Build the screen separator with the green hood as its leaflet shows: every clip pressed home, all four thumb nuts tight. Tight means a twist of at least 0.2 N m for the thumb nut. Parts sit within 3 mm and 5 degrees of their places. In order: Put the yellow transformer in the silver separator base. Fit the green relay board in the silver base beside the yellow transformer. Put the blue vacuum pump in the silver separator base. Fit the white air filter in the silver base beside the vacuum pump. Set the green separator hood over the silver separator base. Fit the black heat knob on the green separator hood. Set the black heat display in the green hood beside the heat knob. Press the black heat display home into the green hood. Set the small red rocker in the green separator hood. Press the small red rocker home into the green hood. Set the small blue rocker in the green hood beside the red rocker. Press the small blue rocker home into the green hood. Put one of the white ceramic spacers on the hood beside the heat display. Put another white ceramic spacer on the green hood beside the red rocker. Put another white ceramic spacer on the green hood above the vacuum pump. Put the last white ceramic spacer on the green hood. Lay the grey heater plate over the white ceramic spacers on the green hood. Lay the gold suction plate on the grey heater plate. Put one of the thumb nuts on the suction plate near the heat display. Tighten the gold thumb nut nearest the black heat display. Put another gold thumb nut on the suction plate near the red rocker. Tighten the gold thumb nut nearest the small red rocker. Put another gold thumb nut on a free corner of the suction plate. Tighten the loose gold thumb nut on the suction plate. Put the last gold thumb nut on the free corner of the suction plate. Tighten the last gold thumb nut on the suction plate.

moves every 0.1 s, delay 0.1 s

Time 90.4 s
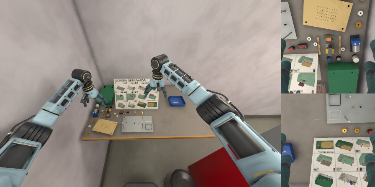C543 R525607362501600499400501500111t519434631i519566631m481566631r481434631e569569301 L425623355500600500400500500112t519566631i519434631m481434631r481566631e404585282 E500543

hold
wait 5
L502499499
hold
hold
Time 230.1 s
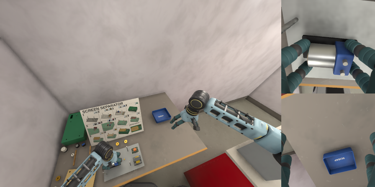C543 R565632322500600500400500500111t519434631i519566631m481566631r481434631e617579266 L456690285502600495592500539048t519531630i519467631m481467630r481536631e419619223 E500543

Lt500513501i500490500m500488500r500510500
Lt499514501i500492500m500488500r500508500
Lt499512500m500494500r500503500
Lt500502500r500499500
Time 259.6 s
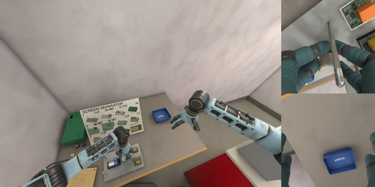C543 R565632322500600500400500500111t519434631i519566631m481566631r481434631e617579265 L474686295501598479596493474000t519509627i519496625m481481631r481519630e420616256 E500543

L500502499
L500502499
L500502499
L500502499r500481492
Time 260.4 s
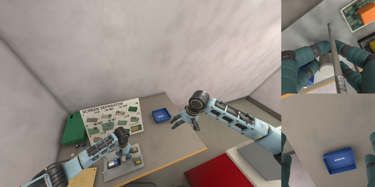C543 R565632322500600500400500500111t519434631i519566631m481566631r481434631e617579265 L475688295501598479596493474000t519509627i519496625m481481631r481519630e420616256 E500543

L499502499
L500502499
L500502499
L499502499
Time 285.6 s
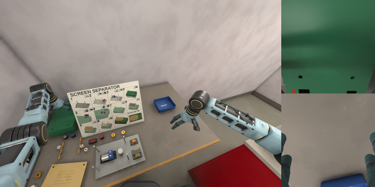C543 R565632321501600500400501500111t519434631i519566631m481566631r481434631e617579265 L364641349500600500405500468112t519584620i519415620m481414619r481587618e404584283 E500543

hold
hold
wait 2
L502502499
L502504499
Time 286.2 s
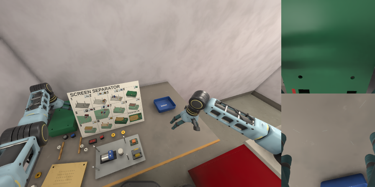C543 R565632321501600500400501500111t519434631i519566631m481566631r481434631e618579265 L364641349500600500405500468112t519586619i519415619m481414619r481585619e404584283 E500543

L502505499
L501505498
L501504498
L501504498
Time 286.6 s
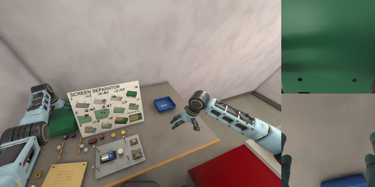C543 R565632321501600500400501500111t519434631i519566631m481566631r481434631e618579265 L365643350500600500405500468112t519586619i519415619m481414619r481585619e404584283 E500543

L501503498
L501502498
L501502498
hold
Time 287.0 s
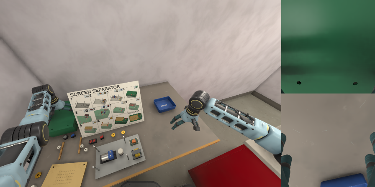C543 R565632321501600500400501500111t519434631i519566631m481566631r481434631e618579265 L365644349500600500405500468112t519586619i519415619m481414619r481585619e404584283 E500543

L501502498
hold
L501502499
L501502499m500501500
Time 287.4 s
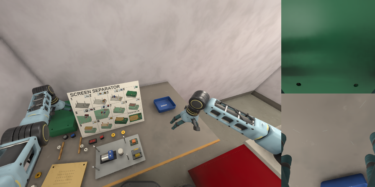C543 R565632321501600500400501500111t519434631i519566631m481566631r481434631e617579265 L365645349500600500405500468112t519586619i519415619m481414619r481585619e404584284 E500543

L501502499
L501502498
L501503498
L501504498
Lt499499501
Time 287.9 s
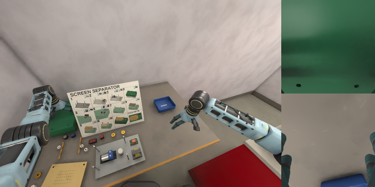C543 R565632322500600500400500500111t519434631i519566631m481566631r481434631e617579265 L365645350500600500405500468112t519586619i519414619m481415619r481586619e404584284 E500543

L500504498
L500505499
Lt500498501
L500506498
Lt500497501
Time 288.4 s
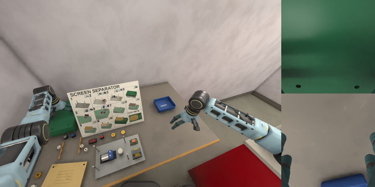C543 R565632322500600500400500500111t519434631i519566631m481566631r481434631e617579266 L365646350500600500405500468112t518587618i519414619m481414619r481586619e404583284 E500543

L500500499t500498501i500501500
L500500499t500498501i500501501m500502501
Lr500499501
hold
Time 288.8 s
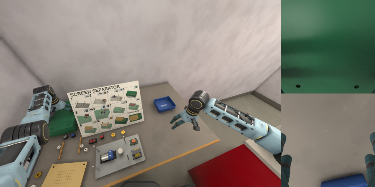C543 R565632322501600500400501500111t519434631i519566631m481566631r481434631e617579265 L365646350500600500405500468112t518585619i519413618m481414619r481586619e404583284 E500543

Li500502501
hold
Lt500494504i500507505m500508505r500492505
hold
Lt500495503i500506504r500493504
Lr500495504
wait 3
L501502498
hold
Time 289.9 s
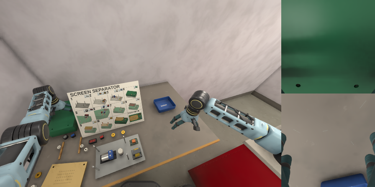C543 R565632322500600500400500500111t519434631i519566631m481566631r481434631e617579265 L365645350500600500405500468112t518584620i519414619m481415619r481585620e404583284 E500543

hold
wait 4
Lt500473511i500508506m500507506r500491506
Lt500472512m500508506r500489507
Lt500474511i500510507m500509507
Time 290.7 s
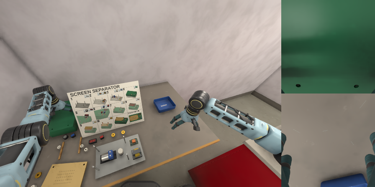C543 R565632322501600500400501500111t519434631i519566631m481566631r481434631e617579265 L364645350500600500405500468112t518581621i519413618m481413618r481584621e404584284 E500543

Lt500480509i500515510m500515510r500494504
Li500517511m500517511
Lr500495503
Lm500516510r500494504
hold
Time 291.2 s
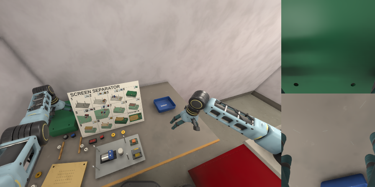C543 R565632322500600500400500500111t519434631i519566631m481566631r481434631e617579266 L364645350500600500405500468112t519578623i519412618m481412618r481581623e404584284 E500543

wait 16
L502503499
L502501499
L503499499
L503498500
L503496500
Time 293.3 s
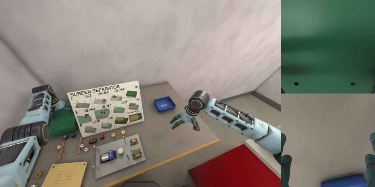C543 R565632322501600500400501500111t519434631i519566631m481566631r481434631e617579266 L365644350501600500405501468112t519577624i519413619m481413619r481580624e404584284 E500543

L502495500
L502495499
L501496499r500495503
Lr500494503
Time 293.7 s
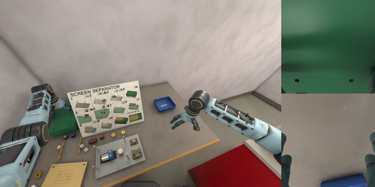C543 R565632322501600500400501500111t519434631i519566631m481566631r481434631e617579265 L365642350501600500405501468112t519574626i519415620m481415620r481577626e404584284 E500543

Li500509505m500508505
Lt500491503i500506504m500505504
Li500504503m500504503
Li500503502
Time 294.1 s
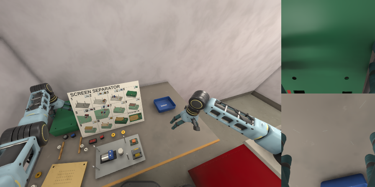C543 R565632322501600500400501500111t519434631i519566631m481566631r481434631e617579266 L365642350502600500405502468112t519566629i519419624m481419624r481572629e404584284 E500543

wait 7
Lt500496501i500502501m500503502
Lt500499500i500501500m500501500
Lt500502500i500497499m500497499r500502499
Lt500502501i500495497m500497498r500504497
Lt500513495i500493496m500495497r500513491
Lt500532478i500491492m500492493r500523483
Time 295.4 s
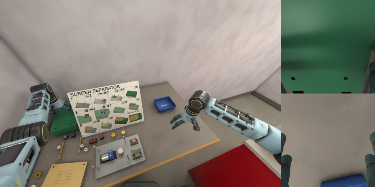C543 R565632322501600500400501500111t519434631i519566631m481566631r481434631e618579265 L365642350501600500405501468112t519568629i519415621m481415621r481574627e404584283 E500543

Lt500527481i500490491m500491491r500519486
Lt500514489i500494494m500491491
Lm500496495
L502498499m500499498r500503497
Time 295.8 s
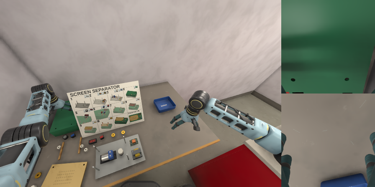C543 R565632321501600500400501500111t519434631i519566631m481566631r481434631e618579265 L365642350501600500405500468112t519595612i519406613m481406613r481592615e404584283 E500543

L504498499500499501500m500500501
L507498500500498501500r500503498
L508499500500497500500
L508500500
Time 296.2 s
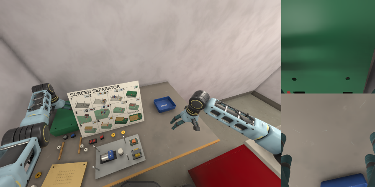C543 R565632321501600500400501500111t519434631i519566631m481566631r481434631e618579265 L366642350500600500406500467112t519595612i519406613m481406613r481594613e405586283 E500543

L508501501
L507503501
L505504501
L503506500
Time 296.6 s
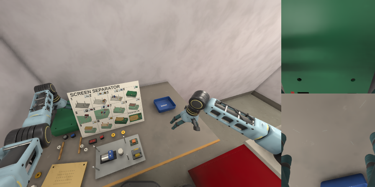C543 R565632321501600500400501500111t519434631i519566631m481566631r481434631e618579265 L369643351500600500406500465112t519595612i519406613m481405613r481595613e406586283 E500543

L501506499
L500507499
L500507498
L500506498
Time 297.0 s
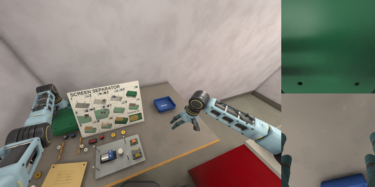C543 R565632321501600500400501500111t519434631i519566631m481566631r481434631e618579265 L369645351500600500406500465112t519595612i519406613m481405613r481595613e406586284 E500543

L500504498
hold
L501500499
hold
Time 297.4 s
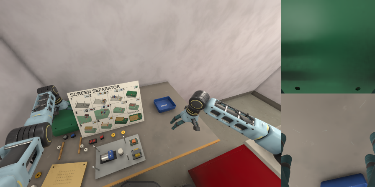C543 R565632321501600500400501500111t519434631i519566631m481566631r481434631e618579265 L369647351500600500406500465112t519595612i519406613m481405613r481595613e406586284 E500543

hold
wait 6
Lt500488510i500511509m500507506r500493506
Lt500480515i500515512m500512510r500488510
Li500515512m500512510r500488510
